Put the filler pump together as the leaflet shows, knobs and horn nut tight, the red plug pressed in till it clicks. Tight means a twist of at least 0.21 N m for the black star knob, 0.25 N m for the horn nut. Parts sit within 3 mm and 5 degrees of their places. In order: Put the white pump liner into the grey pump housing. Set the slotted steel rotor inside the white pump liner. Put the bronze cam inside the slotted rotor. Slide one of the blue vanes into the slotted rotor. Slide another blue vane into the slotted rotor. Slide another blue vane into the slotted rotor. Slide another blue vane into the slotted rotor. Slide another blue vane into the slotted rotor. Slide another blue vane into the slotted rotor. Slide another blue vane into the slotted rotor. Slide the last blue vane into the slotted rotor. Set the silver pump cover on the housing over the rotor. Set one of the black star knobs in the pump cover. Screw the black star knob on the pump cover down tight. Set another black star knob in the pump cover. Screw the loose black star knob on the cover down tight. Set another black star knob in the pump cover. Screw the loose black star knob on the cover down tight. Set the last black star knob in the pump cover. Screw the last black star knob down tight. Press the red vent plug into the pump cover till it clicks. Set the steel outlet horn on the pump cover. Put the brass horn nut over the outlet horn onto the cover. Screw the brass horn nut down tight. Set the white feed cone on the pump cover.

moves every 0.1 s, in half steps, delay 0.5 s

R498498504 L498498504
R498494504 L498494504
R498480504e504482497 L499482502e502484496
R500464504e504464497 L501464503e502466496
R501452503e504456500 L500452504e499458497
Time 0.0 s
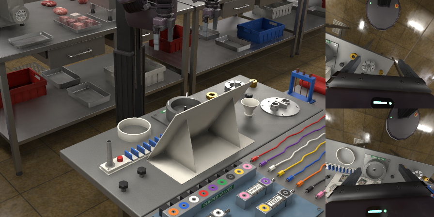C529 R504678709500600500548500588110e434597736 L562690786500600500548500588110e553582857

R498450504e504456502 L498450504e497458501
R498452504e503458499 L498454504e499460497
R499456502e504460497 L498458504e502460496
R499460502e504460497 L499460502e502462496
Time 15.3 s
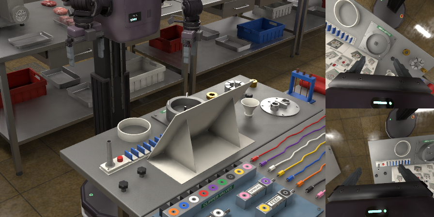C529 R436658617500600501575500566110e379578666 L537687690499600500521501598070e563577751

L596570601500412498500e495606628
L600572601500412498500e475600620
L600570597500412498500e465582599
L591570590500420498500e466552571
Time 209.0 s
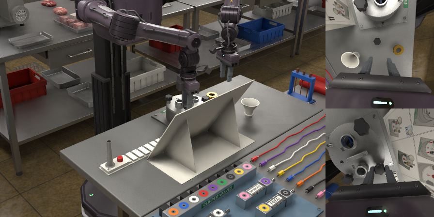C529 R529726660500600500533500405031e468629629 L575717709500600499454501589041e584616776

R499502499500616500500e501504499
R497502497500616500500e500508500
R497502497500616497500e500504500 Le500500494
R497502497499618499500e503498503
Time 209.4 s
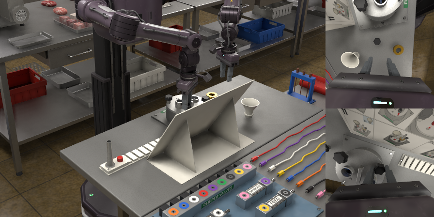C529 R529727660500600500447500415031e468629629 L575717709500600499454501589041e584616776

R497502497499616499500e501504499
R497502497500616497500e500502500 Le500500494
R497502497499616499500e501504499
R494502498499616499500e500502500
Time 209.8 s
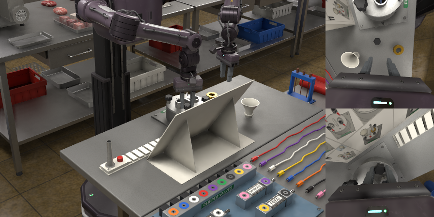C529 R529727660500600500401500488031e468629629 L575717709500600499454501589041e585616776

R494502498499616499500e501498501 Le500498494
R494502498500616500500e503500503 Le500500494
R496502499500616500500
R496502499500608500500e499524499 Le501502496
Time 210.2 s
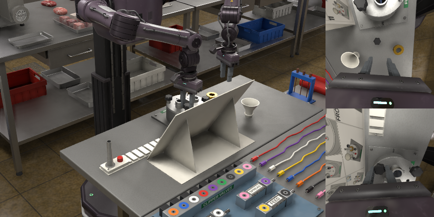C529 R529727660500600500428500569031e468629629 L575717709500600499454501589041e584615775

R496502499500566500500
hold
hold
hold
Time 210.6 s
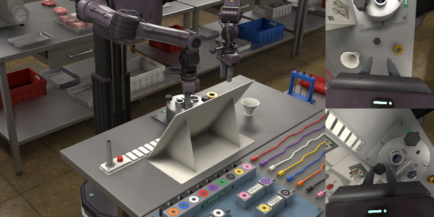C529 R529727660500600500509500600031e468629629 L575717709500600499454501589041e584615775

R494502500500500500510
R494502500500492500509
R494502500500450500500
R497500500499406499500
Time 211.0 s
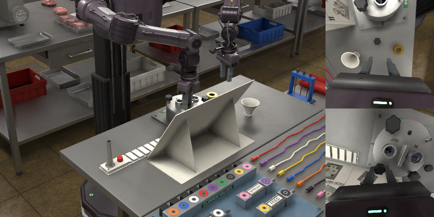C529 R529727660500600500548500588031e468632629 L575717709500600499454501589041e584615775

R497498500499388499500e510466506
R496498502500386500500 Le499500492
R499498501500386500500
R497498500499386501500e513472512
R497496500500384500500 Le501502493
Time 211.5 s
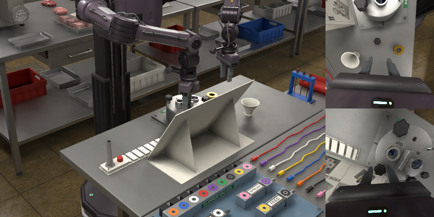C529 R529727660500600500512500599040e468630629 L575717709500600499454501589041e584615775

R497500500500384500500e512462516
R497500500500386500500
R497496500500386500500
R497498500499386499500
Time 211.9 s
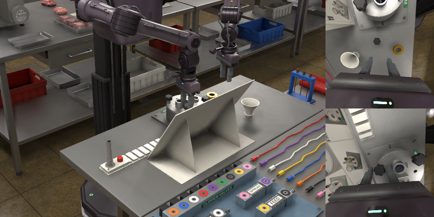C529 R529727660500600500440500580040e469625630 L575717709500600499454501589041e584615775

R497500500499384499500e515466522
R497498500500384500500e511480515
R497498500500384500500e504498504
R497500500500386500500e503502503
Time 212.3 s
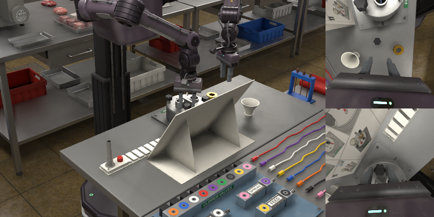C529 R529727660500600500400500504040e472617634 L575717709500600499454501589041e584616776

R497498500500386500500e503500503
R496498502500386500500e501506499
R496498502500384500500e501500501
R497500500500384500500e504500504
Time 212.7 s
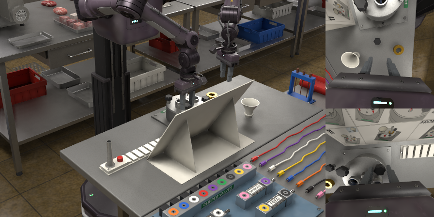C529 R529727660500600500443500418040e474610637 L575717709500600499454501589041e585615776

R497498500500386500500e503506500
R497498500500386500500e503506500
R497500500500384500500e504500504
R497500500500384500500e504500504 L497498500
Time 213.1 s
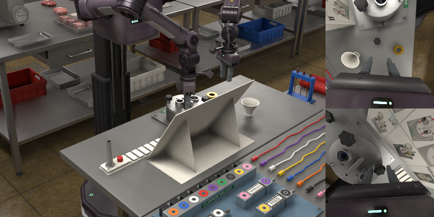C529 R529727660500600500517500401040e474610637 L575717709500600499454501589041e585615776

R496498499500394500461
R496498499500434500500
R499498501500484500500
R497500500500546500500
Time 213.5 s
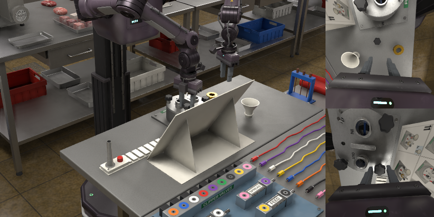C529 R529727660500600500587500451040e474610637 L575717709500600499454501589041e585615776

R497500500500594500500
R497500500500612500500
R497498500500614497500
R497498500500614497500
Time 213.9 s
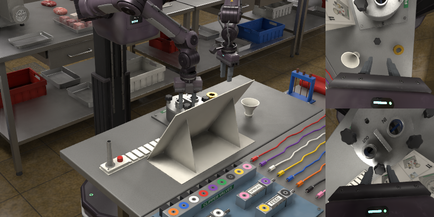C529 R529727660500600500599500511040e475608639 L575717709500600499454501589041e585615776

R497498500500616500500
R497498500500616500500
R497498500499616499500
R497498500500614500500
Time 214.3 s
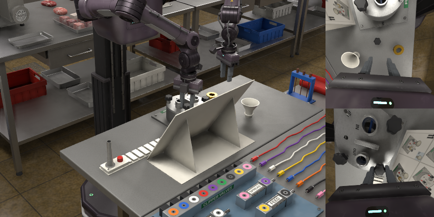C529 R529727660500600500583500445031e474613636 L575717709500600499454501589041e585615776

R499498499501614499500e494530495
R499498499499616499500
R499498499499616499500e499518499
R497498497500614497500e499506499 Le501500493
